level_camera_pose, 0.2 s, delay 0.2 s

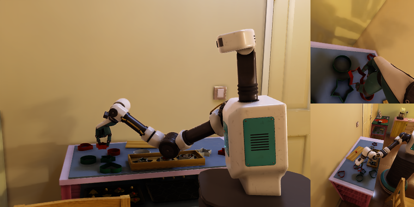R -263 440 1464, 0 100 0, -88 0 47, 21, tips 15 22 124, 15 72 125, 6 44 66, -9 41 59, -21 40 54. Base. Camera 532, 0 16 99, 100 0 0
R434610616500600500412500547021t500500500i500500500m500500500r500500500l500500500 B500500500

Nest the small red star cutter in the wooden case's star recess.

R434610617500600500412500547006t500506499i501495499 B464570470
